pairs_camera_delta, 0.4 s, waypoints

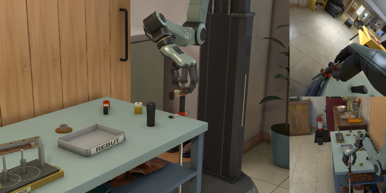R 142 -32 1502, -1 96 27, 76 18 -62, 30, tips 20 31 149, 31 81 150, 9 80 150, -14 49 80. Camera 482, 1 -96 -28

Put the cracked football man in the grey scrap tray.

position x=+0 y=+2 z=+1 rotation rx=-0.1 ry=+0.0 rz=+0.1 grip=-16 thumb thumb_x=+0 thumb_y=+8 thumb_z=+0 index index_x=+0 index_y=-8 index_z=+0 middle middle_x=+0 middle_y=-10 middle_z=+0 ring ring_x=+0 ring_y=+0 ring_z=+0
